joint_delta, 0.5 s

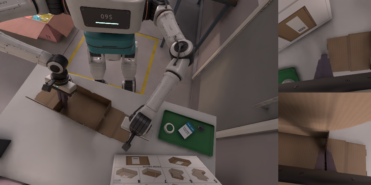R joints 108 46 -123 127 -114 75 112, 433 -234 818, 35 -19 -92, -45 -89 1, 2. L joints 99 13 -118 55 -67 75 11, 594 131 826, 0 0 -100, -44 -90 0, 0. Torso joints 289. Base. Camera 682 66 1548, -40 13 -91, 5 99 12

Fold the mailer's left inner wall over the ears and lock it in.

R481491488477494484482498 L480486499484494488491500 T499 B500500500
